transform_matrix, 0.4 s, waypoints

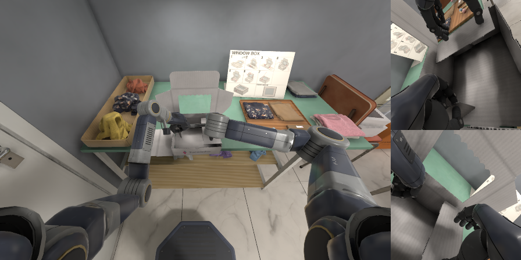R 530 -75 107, 16 -11 -98, 99 -3 16, 73, tips 16 2 124, 21 90 125, 4 90 125, -13 91 122, -27 92 108. L 576 82 45, 12 5 -99, -47 88 -1, 0, tips 18 -38 106, 20 -50 107, 6 -45 62, -10 -43 56, -22 -42 51. Base. Head 0 49. Camera 111 0 584, 66 0 -75, 0 -100 0
right matrix: 0.051 0.986 0.160 0.530 0.993 -0.033 -0.113 -0.075 -0.106 0.165 -0.981 0.107; gripper: 0.073; thumb: 0.016 0.002 0.124; index: 0.021 0.090 0.125; middle: 0.004 0.090 0.125; ring: -0.013 0.091 0.122; little: -0.027 0.092 0.108
left matrix: -0.874 -0.470 0.122 0.576 -0.467 0.883 0.054 0.082 -0.133 -0.009 -0.991 0.045; gripper: 0.000; thumb: 0.018 -0.038 0.106; index: 0.020 -0.050 0.107; middle: 0.006 -0.045 0.062; ring: -0.010 -0.043 0.056; little: -0.022 -0.042 0.051
base: 0.000 0.000 0.000
head: 0.001 0.849

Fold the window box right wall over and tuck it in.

right matrix: 0.053 0.998 0.023 0.532 0.989 -0.049 -0.139 -0.075 -0.138 0.030 -0.990 0.097; gripper: 0.075; thumb: 0.017 0.000 0.125; index: 0.021 0.091 0.125; little: -0.027 0.092 0.109
left matrix: -0.876 -0.468 0.115 0.576 -0.465 0.884 0.054 0.082 -0.126 -0.006 -0.992 0.038; thumb: 0.018 -0.052 0.098; index: 0.022 -0.035 0.096; middle: 0.006 -0.045 0.063; ring: -0.011 -0.042 0.056
